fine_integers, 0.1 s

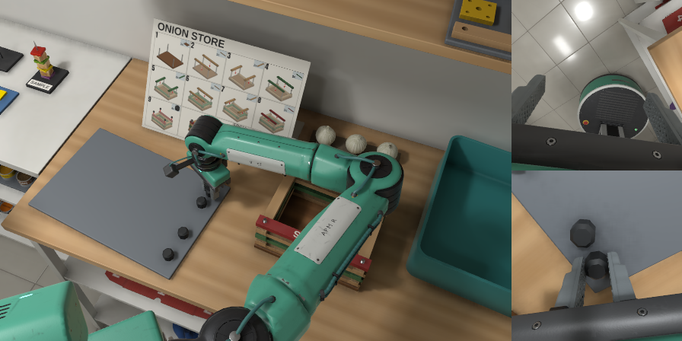R 536 -370 33, -1 0 -100, 96 28 -1, 25. L 646 251 211, 0 0 -100, 0 -100 0, 110. Base. Camera -114 -180 1060, 52 -25 -81, -40 -91 2
53649,-36963,3335,-18855,-25027,49,2458,64589,25110,21117,-31406,-2,35,11000,0,0,0

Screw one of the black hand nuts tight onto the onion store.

52762,-37210,6723,-17740,-25817,58,5,64583,25117,21119,-31412,-3,15,11000,1,-1,3
